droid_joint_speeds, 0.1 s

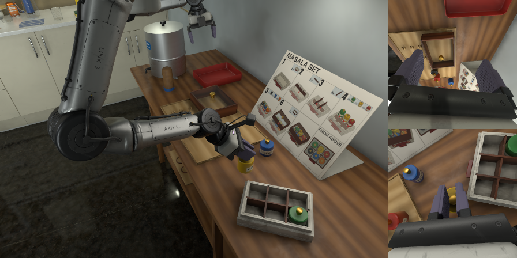R joints -32 25 -17 112 -30 -39 -121, 286 -281 131, 73 -11 -67, -15 -99 -1, 15. L joints -25 40 6 131 43 -92 114, 277 356 269, 12 -12 -99, 99 3 12, 94. Torso joints 637. Base. Camera 61 -848 689, 9 79 -61, 98 -16 -6

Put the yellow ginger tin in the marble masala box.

[0.02, 0.30, 0.31, -0.05, 0.30, -0.01, 0.22, 1.00, -0.01, 0.00, 0.01, 0.00, 0.00, 0.00, 0.00, 0.00, 0.000, 0.000, 0.000, 0.00]
